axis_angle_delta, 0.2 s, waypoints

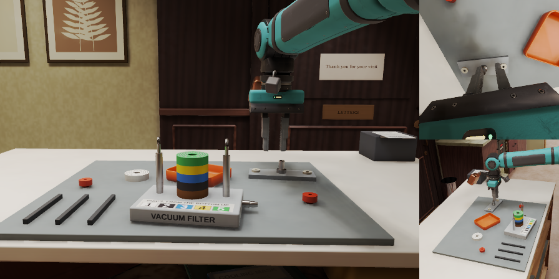R 803 -264 91, 0 0 -100, 50 87 0, 26. Base. Camera 219 211 231, 87 -47 -17, -47 -88 0

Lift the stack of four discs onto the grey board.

position: -2.1 6.4 2.5; rotation: 0.00 0.00 1.00 11.1; gripper: 6.6
base: 0.0 0.0 0.0
